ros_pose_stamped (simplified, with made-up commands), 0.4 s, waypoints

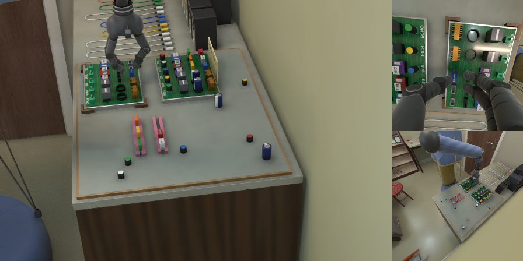R 642 57 81, -1 0 -100, -99 -17 1, 23, tips 0 -24 177, 15 22 178, -15 22 178. Base. Camera 878 -1715 1112, -1 81 -59, 100 0 -3
pose: {position: {x: 0.6423, y: 0.0574, z: 0.0815}, orientation: {x: 0.764, y: -0.645, z: -0.004, w: 0.004}}
gripper: {position: 0.0233}
thumb: {thumb_x: 0.0000, thumb_y: -0.0236, thumb_z: 0.1766}
index: {index_x: 0.0152, index_y: 0.0222, index_z: 0.1780}
middle: {middle_x: -0.0152, middle_y: 0.0222, middle_z: 0.1783}
base: {forward: 0.0000, left: 0.0000, turn_left: 0.000}

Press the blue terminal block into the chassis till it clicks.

pose: {position: {x: 0.6278, y: 0.0553, z: 0.0712}, orientation: {x: 0.764, y: -0.645, z: -0.002, w: 0.003}}
gripper: {position: 0.0234}
thumb: {thumb_x: 0.0000, thumb_y: -0.0237, thumb_z: 0.1766}
index: {index_x: 0.0152, index_y: 0.0219, index_z: 0.1779}
middle: {middle_x: -0.0152, middle_y: 0.0215, middle_z: 0.1782}
